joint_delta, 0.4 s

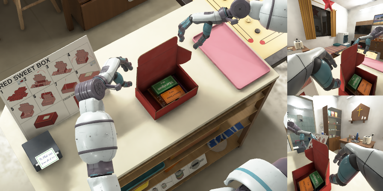R joints 98 53 -85 93 119 -33 -6, 779 -121 212, -13 57 -81, 83 51 23, 45, tips 21 25 153, 30 91 155, 5 91 154. L joints 62 44 -29 93 91 -62 0, 771 194 214, -11 -58 -81, -85 48 -22, 45, tips 21 -26 153, 30 -91 155, 6 -91 154. Torso joints 488. Base. Camera -32 662 1627, 42 -29 -86, -55 -84 1

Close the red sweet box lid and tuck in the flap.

R543482415493428550733501t500500500i500500500 L501496472495428523687499t500500500i500500500m500500500 B500500500
